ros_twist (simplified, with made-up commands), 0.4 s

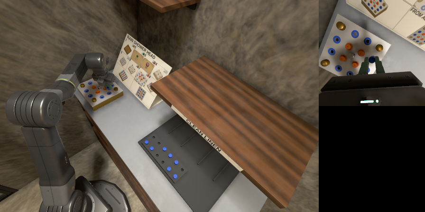R 577 323 98, 18 8 -98, 42 -91 0, 18. Base. Camera 216 -278 803, 52 32 -79, 63 -77 10

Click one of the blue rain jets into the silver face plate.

twist: {linear: {x: 0.028, y: 0.268, z: -0.006}, angular: {x: 0.00, y: -0.02, z: 0.36}}
gripper: {position: 0.000}
cmd_vel: {linear: {x: 0.000, y: 0.000}, angular: {z: 0.000}}
